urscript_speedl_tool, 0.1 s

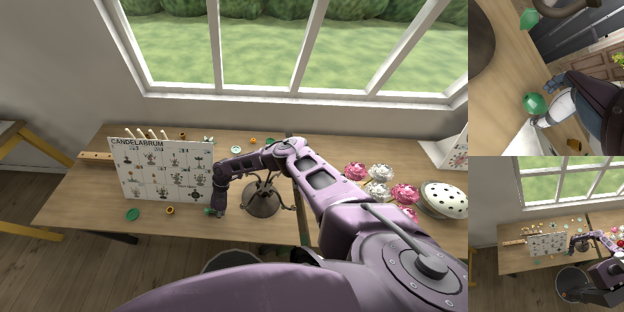R -65 709 235, -26 96 11, 8 13 -99, 58, tips 12 4 105, 20 75 106, 5 75 105, -8 33 56, -18 33 50. Base. Camera 761, 0 82 57, 100 0 0

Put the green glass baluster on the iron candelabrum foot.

speedl(in_tool([0.008, 0.015, 0.060, 0.00, 0.00, 0.00]), a=5)
rq_move(70)
set_thumb([0.000, 0.000, 0.000])
set_index([0.000, 0.000, 0.000])
set_middle([0.000, 0.000, 0.000])
set_ring([0.000, 0.000, 0.000])
set_little([0.000, 0.000, 0.000])
set_base([0.000, 0.000, 0.00])
